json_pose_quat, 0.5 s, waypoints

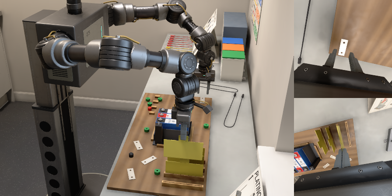R 602 -312 229, 1 0 -100, 10 -99 0, 0. L 580 366 72, 0 0 -100, -99 -13 0, 39. Base. Camera 798 -1446 1009, -25 84 -48, 96 28 -1
{"right": {"position": [0.602, -0.312, 0.229], "rotation": [0.001, 0.999, 0.052, 0.003], "gripper": 0.000}, "left": {"position": [0.580, 0.366, 0.072], "rotation": [0.002, 0.751, -0.660, 0.000], "gripper": 0.039}, "base": [0.000, 0.000, 0.000]}

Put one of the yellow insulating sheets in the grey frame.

{"right": {"position": [0.551, -0.135, 0.276], "rotation": [0.000, 0.999, 0.051, 0.000]}}
